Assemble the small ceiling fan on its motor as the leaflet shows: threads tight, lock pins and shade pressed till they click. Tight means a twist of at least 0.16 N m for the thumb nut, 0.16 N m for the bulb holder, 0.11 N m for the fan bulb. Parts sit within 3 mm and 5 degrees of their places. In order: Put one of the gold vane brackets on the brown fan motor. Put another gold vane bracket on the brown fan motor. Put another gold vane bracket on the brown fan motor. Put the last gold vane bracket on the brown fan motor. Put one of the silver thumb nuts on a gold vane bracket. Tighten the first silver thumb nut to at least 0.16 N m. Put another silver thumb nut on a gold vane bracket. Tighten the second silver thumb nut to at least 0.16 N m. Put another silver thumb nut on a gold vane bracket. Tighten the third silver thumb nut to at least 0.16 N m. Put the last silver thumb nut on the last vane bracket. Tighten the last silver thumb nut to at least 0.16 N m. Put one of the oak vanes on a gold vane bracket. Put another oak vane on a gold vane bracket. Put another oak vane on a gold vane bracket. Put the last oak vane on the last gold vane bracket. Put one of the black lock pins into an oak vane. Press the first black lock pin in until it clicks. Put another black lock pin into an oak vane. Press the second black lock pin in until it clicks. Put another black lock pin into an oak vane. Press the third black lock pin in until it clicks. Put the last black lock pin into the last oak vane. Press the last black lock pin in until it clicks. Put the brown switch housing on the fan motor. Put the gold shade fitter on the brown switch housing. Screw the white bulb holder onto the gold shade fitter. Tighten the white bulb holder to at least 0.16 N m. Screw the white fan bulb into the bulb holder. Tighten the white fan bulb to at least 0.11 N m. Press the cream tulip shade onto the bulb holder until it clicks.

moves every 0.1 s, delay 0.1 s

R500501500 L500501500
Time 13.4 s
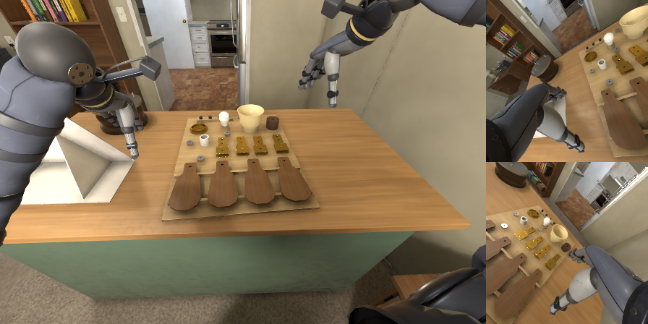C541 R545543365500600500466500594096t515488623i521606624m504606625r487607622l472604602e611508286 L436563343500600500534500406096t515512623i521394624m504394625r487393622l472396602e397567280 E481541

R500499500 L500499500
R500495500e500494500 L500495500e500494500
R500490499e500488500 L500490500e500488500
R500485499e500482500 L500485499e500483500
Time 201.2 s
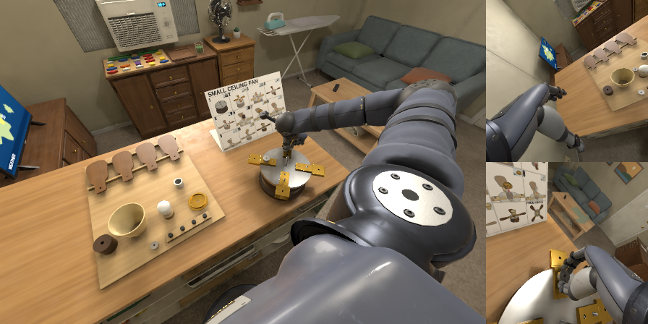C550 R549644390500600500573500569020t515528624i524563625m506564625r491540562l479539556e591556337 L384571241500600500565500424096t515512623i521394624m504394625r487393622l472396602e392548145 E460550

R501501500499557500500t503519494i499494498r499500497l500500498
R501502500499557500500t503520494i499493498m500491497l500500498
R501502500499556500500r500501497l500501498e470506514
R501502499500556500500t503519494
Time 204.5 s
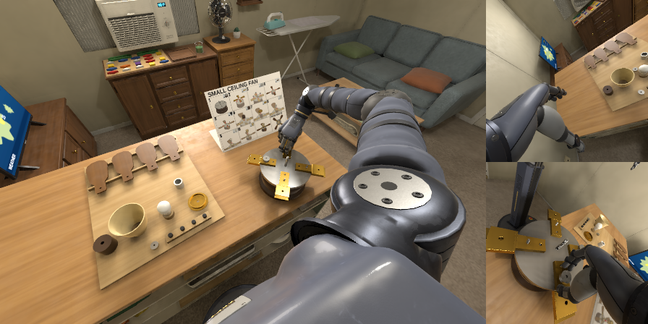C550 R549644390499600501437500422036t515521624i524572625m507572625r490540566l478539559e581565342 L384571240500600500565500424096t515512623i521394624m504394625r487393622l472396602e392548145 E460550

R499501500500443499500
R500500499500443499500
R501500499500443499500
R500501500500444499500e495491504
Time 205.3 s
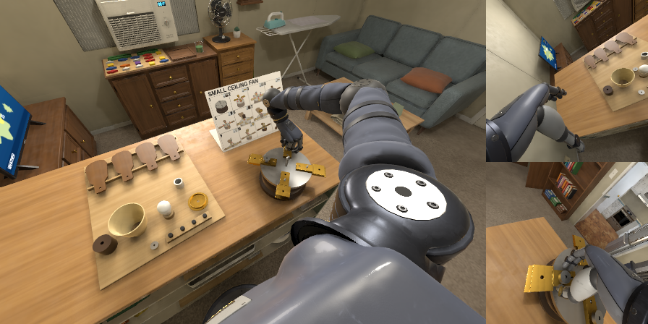C550 R549644390499600500585501447036t515521624i524572625m507572625r490540566l478539559e570562348 L384571240500600500565500424096t515512623i521394624m504394625r487393622l472396602e392548145 E460550

R500501499500444500500
R500501500500445500500e527490487
R500501500500445500500
R499501500500444500500
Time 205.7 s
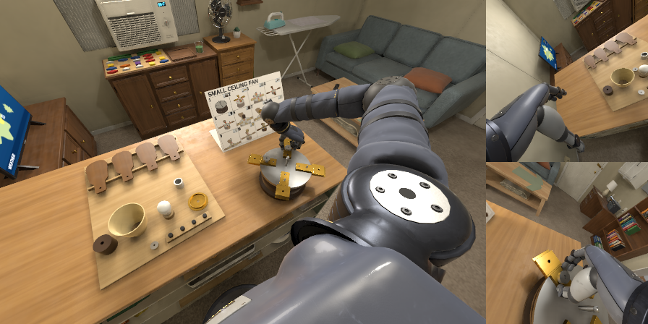C550 R549644390500600500596500528036t515521624i524572625m507572625r490540566l478539559e580559343 L384571240500600500565500424096t515512623i521394624m504394625r487393622l472396602e392548145 E460550

R500501500500444500500
R500501500501449500500t500504500i500497500m500496500
R501501499501468500500t500505500m500495500
Ri500497500
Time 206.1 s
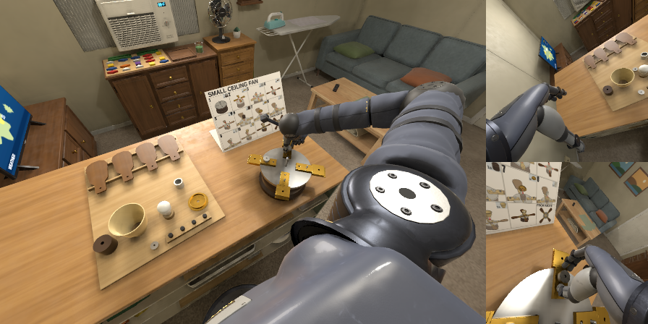C550 R549644390501600500549500587032t515523624i524570625m507570625r490540566l478539559e595556333 L384571240500600500565500424096t515512623i521394624m504394625r487393622l472396602e392548145 E460550

Rt500504500i500497500m500495500
Rt500503500i500497500m500495500
R500501501500500500500t500503500i500497500m500495500
Rt500499500i500497500m499500500
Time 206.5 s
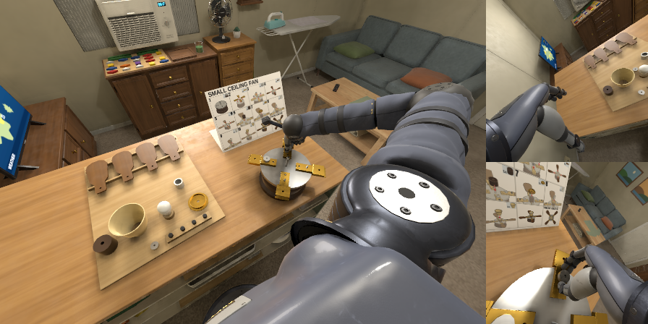C550 R549644390500600500546500589024t515527624i524566625m507565625r490540566l478539559e597556331 L384571240500600500565500424096t515512623i521394624m504394625r487393622l472396602e392548145 E460550

Ri500497501m500501500
Ri500496501
Rt501504499i499500499m500497499
Rt501510498i499498498m500495498r500501498l501501498
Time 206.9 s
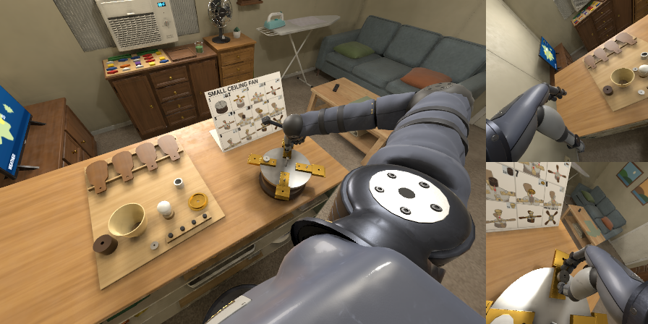C550 R549644390500600500546500589024t515526624i524564626m507565626r490540566l478539559e597556331 L384571240500600500565500424096t515512623i521394624m504394625r487393622l472396602e392548145 E460550

Rm500495498r500500497
R500501500500504500500t501510498i499496499l501501497
R500501500500524501500t501511497i499495499m499494498r500500497
R500501501500544501500t501513497i499494499r500500497l500500498
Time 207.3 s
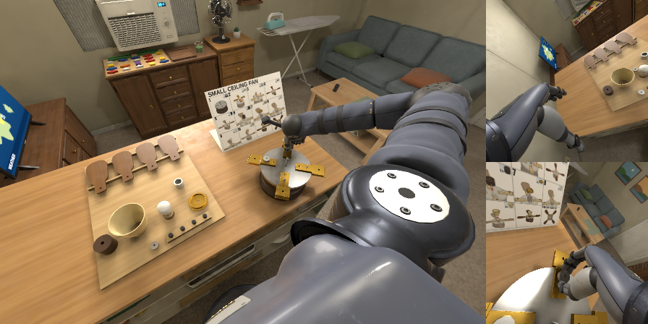C550 R549644390500600500552500586021t515528624i524564625m507563625r491540563l479540557e597556332 L384571241500600500565500424096t515512623i521394624m504394625r487393622l472396602e392548145 E460550

R500501501500554500500m500494498l500500498e465504527
R500501501499557499500t503516496i499493498r499500497l500500498
R501501501499557499500t504518495i499493498m500494498l500501498
R501501501500556500500t505519494m499493497r500501497l500501498
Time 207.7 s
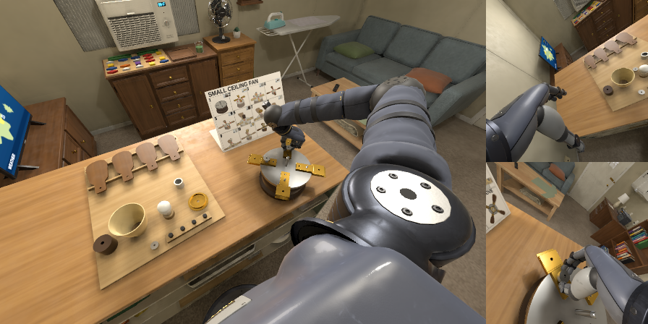C550 R549644390500600500597501523019t512529624i523563625m506562625r490540560l479540554e584558342 L384571240500600500565500424096t515512623i521394624m504394625r487393622l472396602e392548145 E460550

R501501501500556500500l500501498
R502502501499557500500i499493497r500501498l500501498e474507511
R502502501499557500500
R502501500500557500500
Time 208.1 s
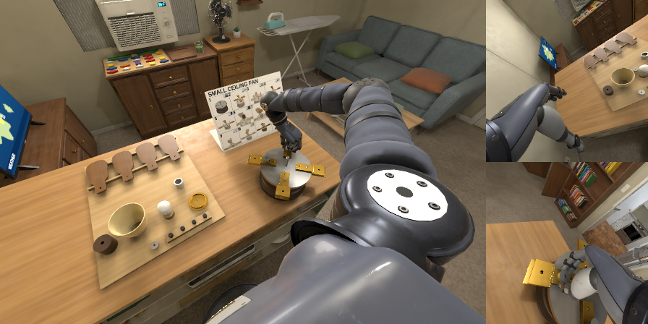C550 R549644390499600500582500443018t513529624i524563625m506562624r490541557l478541552e571561348 L384571240500600500565500424096t515512623i521394624m504394625r487393622l472396602e392548145 E460550

R502501500500557500500i499492498r500501499
R502501500500557500500
R502501500500557500500
R502502499500556500500
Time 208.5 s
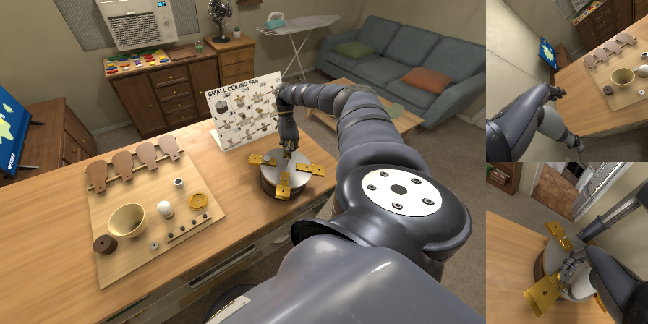C550 R548644390500600500513500401018t513530624i524564625m505562624r490542556l478542551e567566348 L384571240500600500565500424096t515512623i521394624m504394625r487393622l472396602e392548145 E460550

R502502499500556500500
R502502499500557500500
R502501499500557501500
R502501499500553501500t507518495r499501500
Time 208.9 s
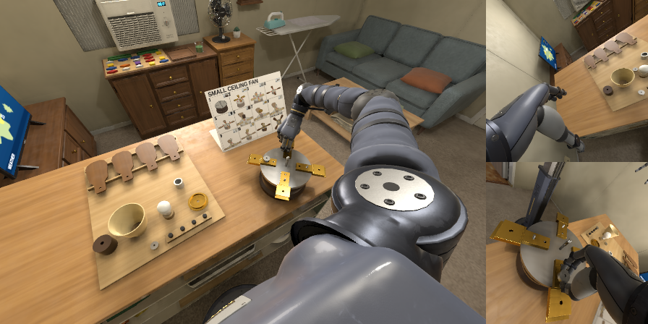C550 R548644390501600500435501424018t511530623i524563625m506562624r490542556l478542551e577566344 L384571240500600500565500424096t515512623i521394624m504394625r487393622l472396602e392548145 E460550

R502501499500534501500
Rt511517495i498493498m500491497
R501501499500503500500
Rt513517495
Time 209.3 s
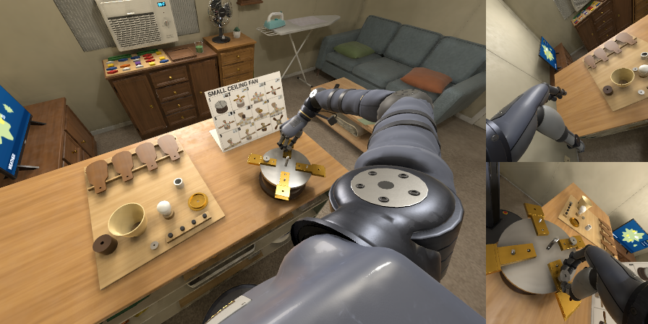C550 R548644390500600500411500455018t509530623i524563625m506563625r490543556l478542551e588563338 L384571240500600500565500424096t515512623i521394624m504394625r487393622l472396602e392548145 E460550

R501501499
R501501499501501500500t510513496i499495498m500493497
Rt503505499i500498499m500498499
Rt499499500i500501500m500501500
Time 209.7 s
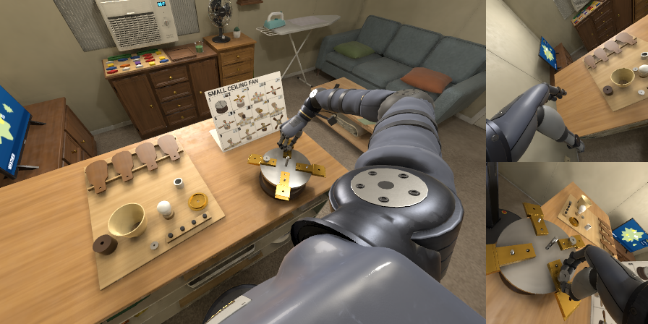C550 R548644390500600500410500456018t510530623i524563625m506563625r490543556l478542551e589563337 L384571240500600500565500424096t515512623i521394624m504394625r487393622l472396602e392548145 E460550

Rt499498500i500502500m500502500
Rt500497500i500503500m500503500
Rt501496500i500504500m500504500
Rt504494500i500506500m500507500r500499502l501498502
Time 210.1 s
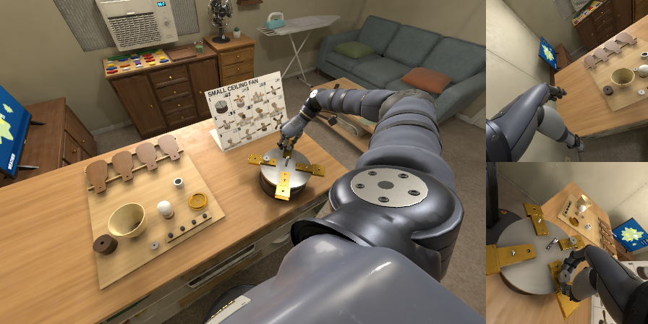C550 R549644390500600500410500456024t508527623i524566624m506566625r490543556l478542551e589562337 L384571240500600500565500424096t515512623i521394624m504394625r487393622l472396602e392548145 E460550

Rt505495501i500505501r500498506l501498503
R500501500r500499504l501498506
Rt503499501i500502501
R500499499500499500500t502499500i500502500m500502500r500500502
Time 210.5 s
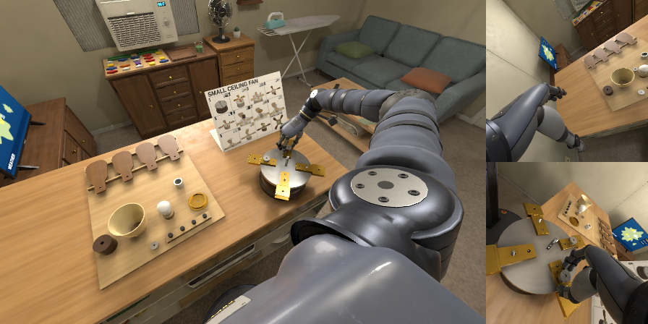C550 R549644390500600500410500456036t513521624i524572625m506572625r490541561l479539556e589562337 L384571240500600500565500424096t515512623i521394624m504394625r487393622l472396602e392548145 E460550

R497487497500497500500t501499500l500500502
R491475494500492500500r500500502l500500502
R478478485500480500500r500500502
R467488476500469500500r500500502e489497508
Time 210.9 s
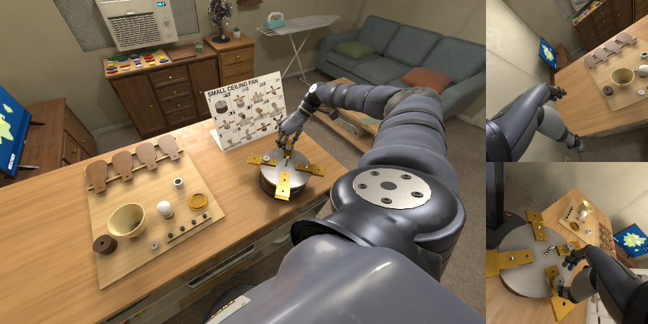C550 R546637388500600501415500448038t515520624i524573625m506574625r490541563l478539559e590560336 L384571240500600500565500424096t515512623i521394624m504394625r487393622l472396602e392548145 E460550

R460496472500464500500r500500502e481500514
R459500472499462500500
R459503471499462499500r500499501
R460504471500462500500r500499501
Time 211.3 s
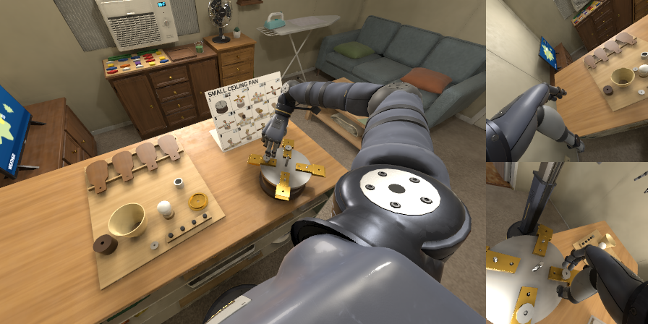C550 R529635376500600500454500411038t514520624i524573625m506574625r490541565l478539559e584561341 L384571240500600500565500424096t515512623i521394624m504394625r487393622l472396602e392548145 E460550

R460505471500463500500
R460506471499463500500
R460507471499462500500
R459507471500462500500
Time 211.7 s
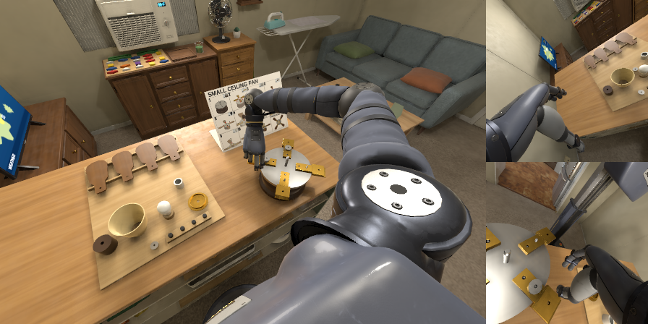C550 R512637363500600500510500400038t514520624i524573625m506574625r490540566l478539559e570564348 L384571240500600500565500424096t515512623i521394624m504394625r487393622l472396602e392548145 E460550

R459508471500463500500
R460508471500463500500e452505508
R461509470500463500500e450505505
R460509470500463500500e449506501
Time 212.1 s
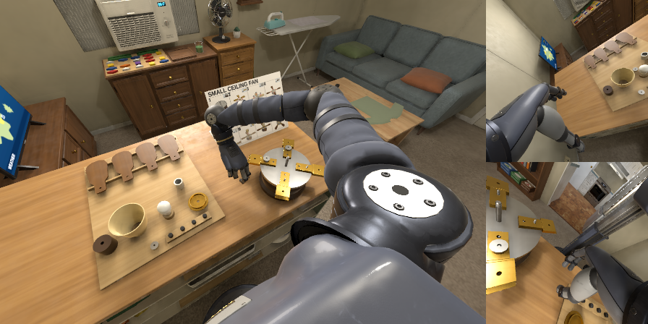C550 R494640350499600500562500422038t514520624i524573625m506574625r490540566l478539559e550568352 L384571240500600500565500424096t515512623i521394624m504394625r487393622l472396602e392548145 E460550

R460509470500463500500e446504498
R460509471500463500500e443496495
R460510471500462500500e441492491
R460510471500462500500e442488487
